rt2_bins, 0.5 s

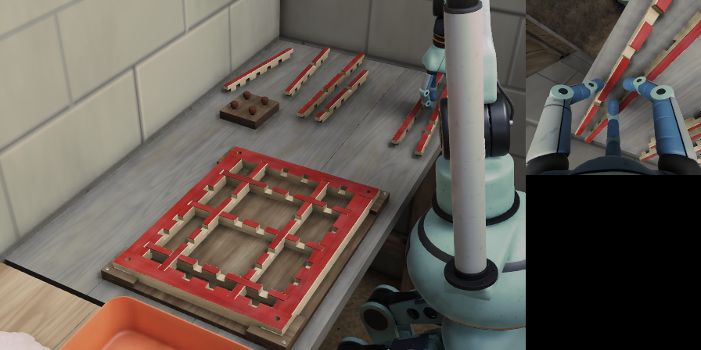R 121 -351 52, -1 0 -100, 100 9 -1, 33, tips 0 -24 146, 22 12 147, -21 12 147. Base. Camera -245 1161 889, 40 -71 -58, -87 -49 0

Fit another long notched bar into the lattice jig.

0 128 128 117 128 128 128 195 128 128 128 128 128 128 128 128 128 128 128 128
